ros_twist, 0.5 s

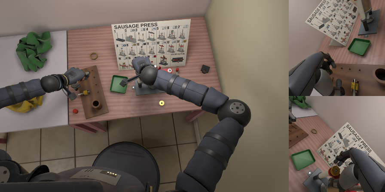R 563 -41 978, 0 -1 -100, 88 48 -1, 42, tips 15 18 125, 23 76 126, 6 75 125, -10 40 65, -21 39 59. L 500 241 892, 0 0 -100, -88 48 0, 21, tips 17 -22 107, 17 -71 108, 7 -44 74, -10 -40 66, -22 -39 59. Base. Camera 208 -124 1869, 26 4 -96, 15 -99 0

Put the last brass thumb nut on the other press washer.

right_twist: {linear: {x: 0.000, y: 0.001, z: 0.025}, angular: {x: 0.00, y: 0.00, z: 0.00}}
right_gripper: {position: 0.042}
right_thumb: {thumb_x: 0.000, thumb_y: 0.000, thumb_z: 0.000}
right_index: {index_x: 0.000, index_y: 0.000, index_z: 0.000}
right_middle: {middle_x: 0.000, middle_y: 0.000, middle_z: 0.000}
right_ring: {ring_x: 0.000, ring_y: 0.000, ring_z: 0.000}
right_little: {little_x: 0.000, little_y: 0.000, little_z: 0.000}
left_twist: {linear: {x: 0.000, y: 0.000, z: 0.000}, angular: {x: 0.00, y: 0.00, z: 0.00}}
left_gripper: {position: 0.020}
left_thumb: {thumb_x: 0.000, thumb_y: 0.000, thumb_z: 0.000}
left_index: {index_x: 0.000, index_y: 0.000, index_z: 0.000}
left_middle: {middle_x: 0.000, middle_y: 0.000, middle_z: 0.000}
left_ring: {ring_x: 0.000, ring_y: 0.000, ring_z: 0.000}
left_little: {little_x: 0.000, little_y: 0.000, little_z: 0.000}
cmd_vel: {linear: {x: 0.000, y: 0.000}, angular: {z: 0.000}}
